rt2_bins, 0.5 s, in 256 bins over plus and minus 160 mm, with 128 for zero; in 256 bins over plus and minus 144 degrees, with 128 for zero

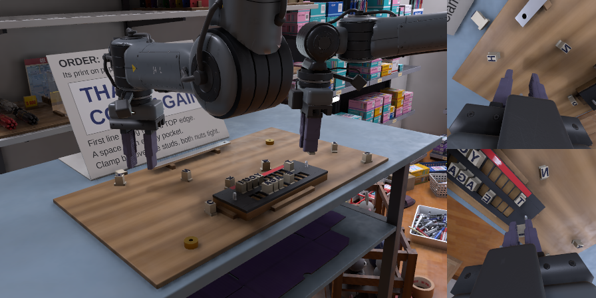R 220 -113 886, 3 4 -100, 80 -60 0, 15. L 430 160 873, 0 0 -100, -84 -55 0, 32. Base. Camera -245 574 1177, 68 -65 -34, -70 -72 -3

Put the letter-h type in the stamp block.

0 122 231 125 129 125 152 255 167 148 121 128 128 136 168 128 128 128
